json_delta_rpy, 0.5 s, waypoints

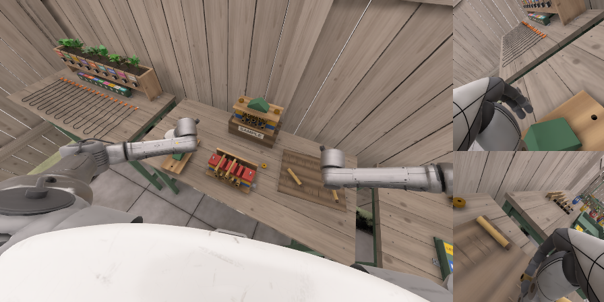R 500 -428 77, 0 0 -100, 5 -100 0, 0, tips 18 39 122, 19 62 124, 7 47 68, -11 46 61. L 557 371 94, 1 4 -100, -19 -98 -4, 63, tips 12 -11 134, 25 -91 135, 7 -90 136, -11 -43 71. Base. Camera 125 13 770, 55 11 -83, 19 -98 0

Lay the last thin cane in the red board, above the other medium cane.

{"right": {"position": {"x": -14.9, "y": 83.5, "z": 24.4}, "rotation": {"roll": 0.1, "pitch": 0.4, "yaw": 35.0}, "thumb": {"thumb_x": 0.7, "thumb_y": 8.6, "thumb_z": -3.1}, "index": {"index_x": 1.4, "index_y": -8.9, "index_z": -4.1}, "middle": {"middle_x": 0.0, "middle_y": 0.5, "middle_z": -0.4}, "ring": {"ring_x": 0.0, "ring_y": -0.6, "ring_z": 0.4}}, "left": {"position": {"x": 0.5, "y": 0.2, "z": -0.3}, "thumb": {"thumb_x": -0.4, "thumb_y": 0.2, "thumb_z": 0.0}, "middle": {"middle_x": 0.0, "middle_y": -0.7, "middle_z": -0.3}, "ring": {"ring_x": 0.0, "ring_y": 0.0, "ring_z": 0.1}}, "base": {"forward": 0.1, "left": -0.1, "turn_left": 0.0}}
